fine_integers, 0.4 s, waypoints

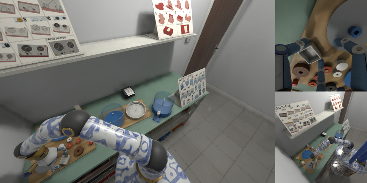R 377 491 894, 2 3 -100, 100 6 2, 65, tips 0 -41 147, 35 21 147, -35 20 146. Base. Camera 11 110 1622, 63 -36 -69, -50 -87 0
37696,49144,89371,-21534,-22836,-556,6547,0,-4073,14664,3531,2063,14677,-3520,2020,14628,0,0,0

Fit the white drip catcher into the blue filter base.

37713,49143,89403,-21532,-22831,-571,5328,0,-3350,14667,2855,1646,14681,-2996,1753,14631,-1,14,-2
